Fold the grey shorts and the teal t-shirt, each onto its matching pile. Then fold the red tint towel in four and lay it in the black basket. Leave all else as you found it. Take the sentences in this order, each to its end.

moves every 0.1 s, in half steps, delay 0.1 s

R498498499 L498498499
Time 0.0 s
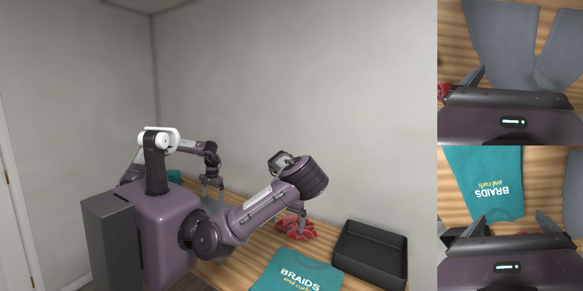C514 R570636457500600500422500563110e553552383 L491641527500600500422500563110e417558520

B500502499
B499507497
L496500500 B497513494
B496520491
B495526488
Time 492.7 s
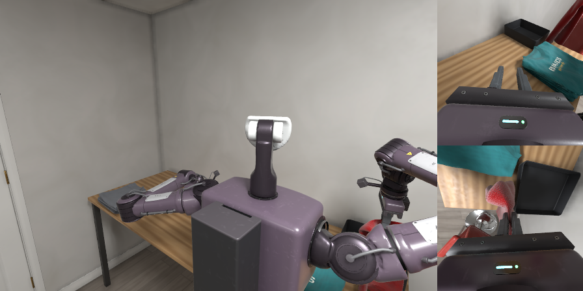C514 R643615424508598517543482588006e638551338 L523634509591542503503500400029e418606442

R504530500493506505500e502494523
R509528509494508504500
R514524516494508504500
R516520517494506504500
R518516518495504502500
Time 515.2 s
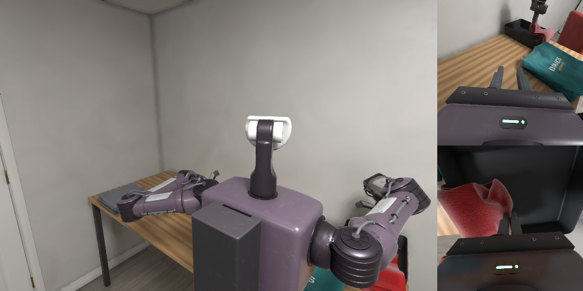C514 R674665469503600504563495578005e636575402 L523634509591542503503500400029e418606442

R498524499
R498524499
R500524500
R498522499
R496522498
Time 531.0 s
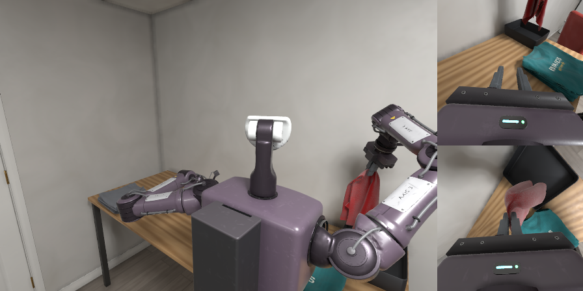C514 R655584472500590543513543411005e631540372 L523634510591542503503500400029e418606442

hold
B500503500
B500508500
B499514500
B498521500
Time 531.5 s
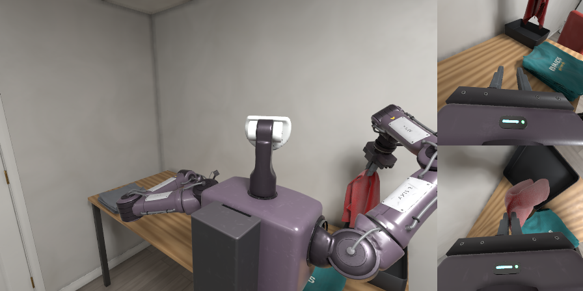C514 R655585473500590543513543411005e630540373 L523634510591542503503501400029e417606443

B498527500
B498532499
B498537499
B498542499
B498546500
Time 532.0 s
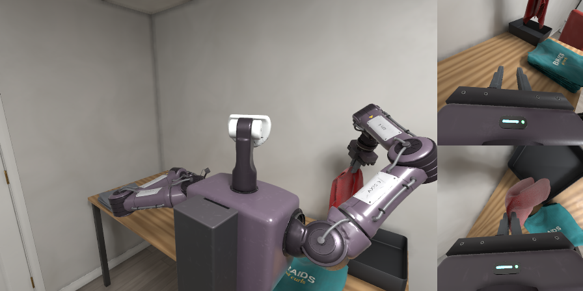C514 R643584481500590543513543411005e618540382 L512634518591542503503500400029e404606452

B497550500
B497553499
B497556499
B497559499
B496561499
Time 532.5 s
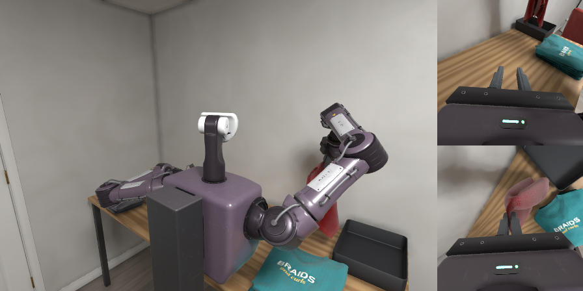C514 R619584499500590543513543411005e595540399 L488634537591542503503500400029e382606470

B496561499
B496562500
B497562500
B497561499
B497560499
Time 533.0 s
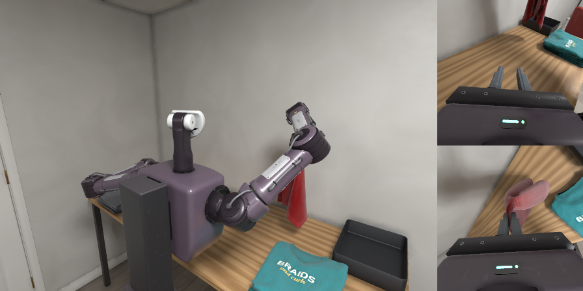C514 R592584520500590543513543411005e567540420 L460634558591542502502500400029e354606491

B496558499
B496555499
B497552499
B498549500
B497545500
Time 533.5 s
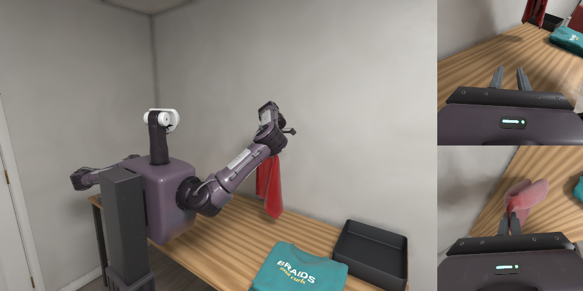C514 R567584539501590543512543411005e542540439 L435634578591542502502500400029e329606511

B497540499
B498535499
B499530500
B499525500
B499519500
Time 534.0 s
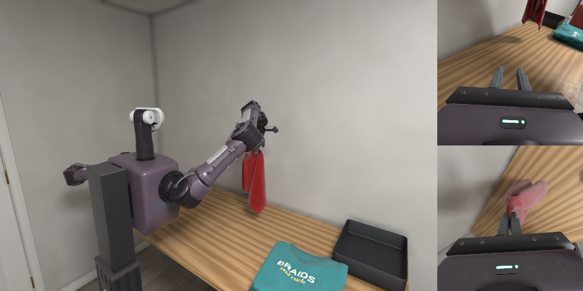C514 R550584552501590543512543411005e525540452 L418634591591542502502500400029e312606525

B499513500
B499506500
hold
hold
hold
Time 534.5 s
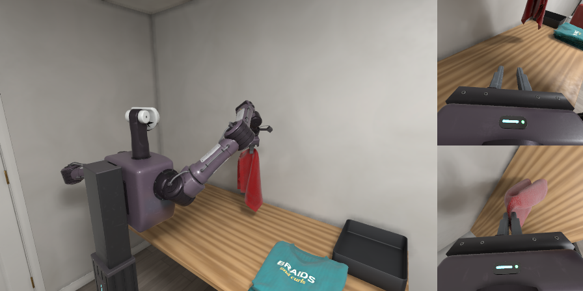C514 R545584556501590543512543411005e520540456 L413634595591542502502500400029e307606528

hold
hold
hold
hold
hold
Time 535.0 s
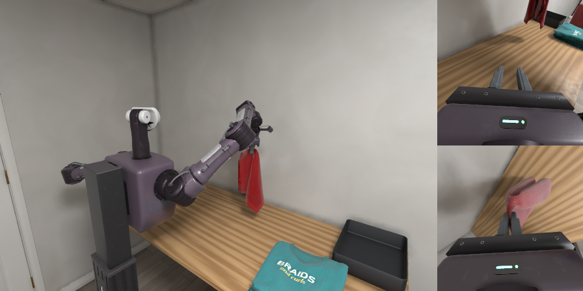C514 R545584556500590543512543411005e520540456 L414634595591542502502500400029e308606528

hold
hold
hold
hold
hold
